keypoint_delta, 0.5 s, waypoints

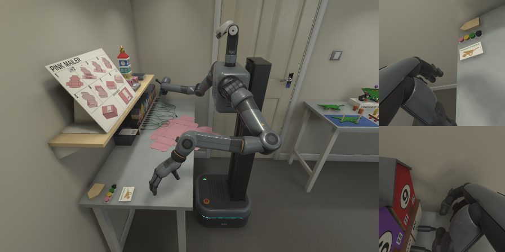R -293 682 1755, -49 87 0, 27 15 95, 11, tips 17 27 108, 26 66 109, 6 44 75, -13 40 67. L -106 624 568, 1 100 -1, 89 0 46, 96, tips 17 13 122, 29 -106 123, 6 -107 125, -18 -107 121. Base. Camera 743, 0 51 86, 100 0 0

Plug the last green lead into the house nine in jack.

R492526501495494494499499481t500503499i500497499m500500499r500500499 L500500500499500501499499501 B500500500
